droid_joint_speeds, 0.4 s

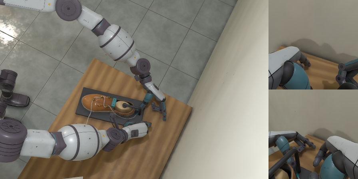R joints 130 23 -146 68 22 11 138, 954 -106 50, -4 50 -86, 99 13 3, 7, tips 24 39 133, 27 78 135, 9 54 93. L joints 110 12 -128 41 28 24 143, 1014 -44 25, -5 -82 -58, -100 6 1, 87, tips 19 16 149, 21 -129 153, 9 -54 93. Torso joints 430. Base. Camera 934 -517 1613, -2 35 -94, 98 19 5

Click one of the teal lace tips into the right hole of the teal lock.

[0.00, 0.00, 0.00, 0.00, 0.00, 0.00, 0.00, 0.94, 0.000, 0.000, 0.000, 0.000, 0.000, 0.000, 0.000, 0.000, 0.000, 0.00, 0.01, 0.00, 0.00, 0.00, 0.01, 0.00, 0.23, 0.007, 0.000, 0.000, 0.000, 0.000, 0.000, 0.000, 0.000, 0.000, 0.000, 0.000, 0.000, 0.000]
